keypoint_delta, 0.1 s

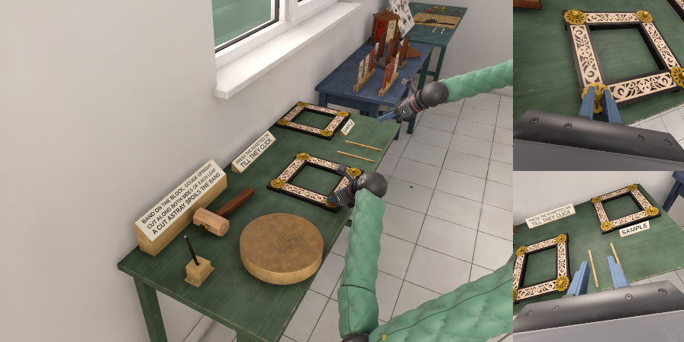R 489 718 1391, -63 64 44, 58 0 82, 34. L 259 873 1082, -40 70 59, 83 0 56, 15. Base. Camera 1688, 0 57 82, 100 1 0

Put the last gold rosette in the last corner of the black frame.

R500500500 L500499500516500511484500489 B500500500
